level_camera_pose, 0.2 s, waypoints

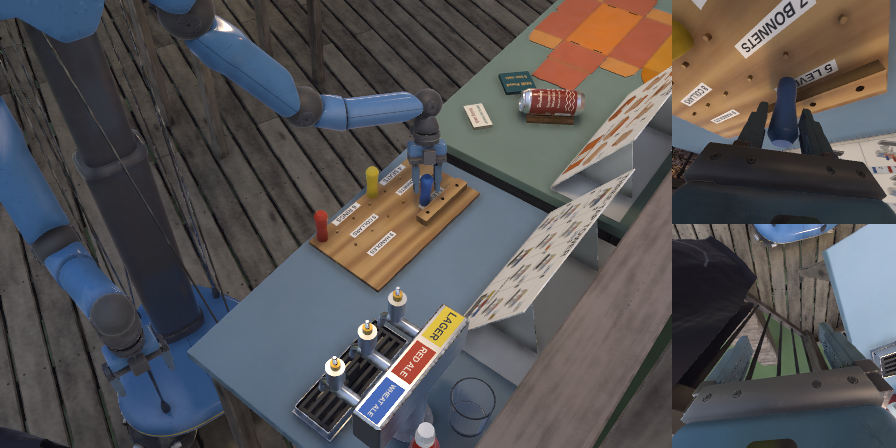R -426 1191 637, 0 100 0, 84 0 54, 94. L 195 1266 1213, 2 91 -41, 100 1 6, 45. Base. Camera 1341, -3 76 65, 100 4 0
R394798409500600500584500554094 L549816553502591459600501506045 B500500500

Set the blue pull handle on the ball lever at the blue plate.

L549816553502591460600501506005 B500501500
